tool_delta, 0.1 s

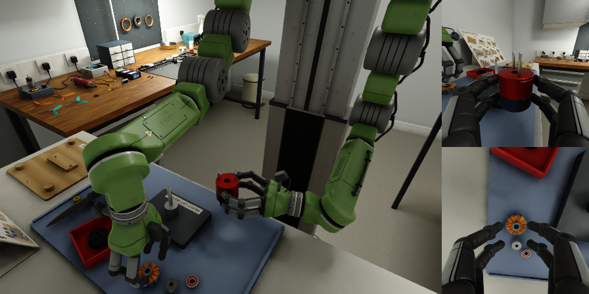R -150 480 298, 0 100 0, 39 0 92, 40, tips 19 -28 146, 18 28 146, -18 28 146, -18 -28 146. L 20 460 487, -96 0 29, 29 0 96, 50, tips 19 33 146, 18 -33 145, -18 -33 145, -18 34 146. Base. Camera 549, 0 56 83, 100 0 0

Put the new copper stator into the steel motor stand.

R503501511500501499503t500498500i500501500m500501500r500499500 L500500500500500500486t500459483i499555468m499554469r499444470 B500500500
